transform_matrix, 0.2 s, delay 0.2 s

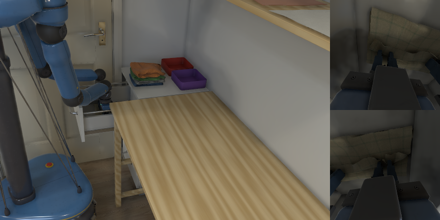R 414 12 583, 0 0 -100, -27 -96 0, 16. L 454 156 584, 1 0 -100, -27 -96 0, 18. Base. Camera -310 -1453 1665, 53 67 -52, 81 -59 7
right matrix: 0.962 -0.273 0.001 0.414 -0.273 -0.962 0.003 0.012 0.000 -0.003 -1.000 0.583; gripper: 0.016
left matrix: 0.963 -0.269 0.005 0.454 -0.269 -0.963 0.001 0.156 0.005 -0.002 -1.000 0.584; gripper: 0.018
base: 0.000 0.000 0.000

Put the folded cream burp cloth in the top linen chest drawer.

right matrix: 0.962 -0.275 0.000 0.417 -0.275 -0.962 0.002 0.011 0.000 -0.002 -1.000 0.600; gripper: 0.031
left matrix: 0.963 -0.269 0.004 0.457 -0.269 -0.963 -0.001 0.156 0.005 0.000 -1.000 0.601; gripper: 0.030
